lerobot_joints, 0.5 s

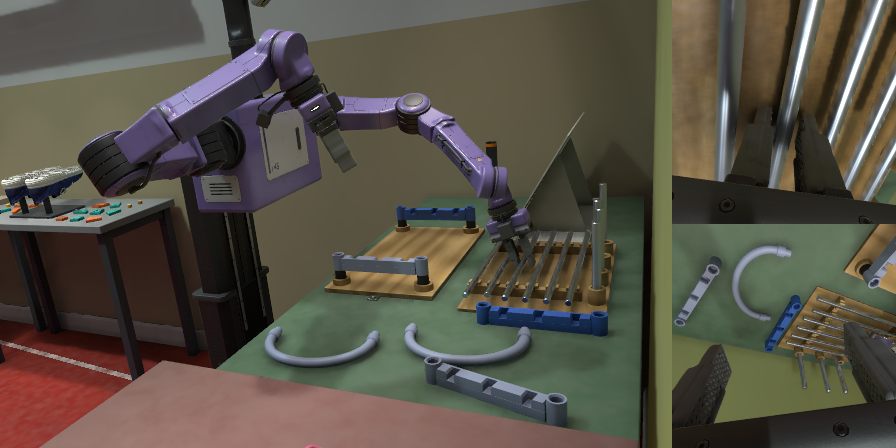R joints 107 82 103 125 -39 -110 48, 426 -278 368, 32 22 -92, -56 83 1, 94. L joints 88 20 59 65 -79 -56 -23, 660 148 20, 33 0 -94, 94 0 33, 22. Torso joints 830. Base. Camera 909 -1212 543, -46 84 -27, 89 45 -12
{"right_j1.pos": 106.9, "right_j2.pos": 82.3, "right_j3.pos": 103.4, "right_j4.pos": 125.2, "right_j5.pos": -38.8, "right_j6.pos": -110.0, "right_j7.pos": 47.7, "right_grip.pos": 100, "left_j1.pos": 88.4, "left_j2.pos": 20.2, "left_j3.pos": 59.1, "left_j4.pos": 64.7, "left_j5.pos": -79.1, "left_j6.pos": -56.0, "left_j7.pos": -23.5, "left_grip.pos": 23, "t1.pos": 830.1, "forward.pos": 0.0, "left.pos": 0.0, "turn_left.pos": 0.0}

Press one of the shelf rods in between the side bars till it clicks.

{"right_j1.pos": 106.9, "right_j2.pos": 82.3, "right_j3.pos": 103.4, "right_j4.pos": 125.2, "right_j5.pos": -38.7, "right_j6.pos": -110.0, "right_j7.pos": 47.7, "right_grip.pos": 100, "left_j1.pos": 88.2, "left_j2.pos": 20.0, "left_j3.pos": 58.9, "left_j4.pos": 64.4, "left_j5.pos": -79.3, "left_j6.pos": -55.5, "left_j7.pos": -23.6, "left_grip.pos": 0, "t1.pos": 830.0, "forward.pos": 0.0, "left.pos": 0.0, "turn_left.pos": 0.0}
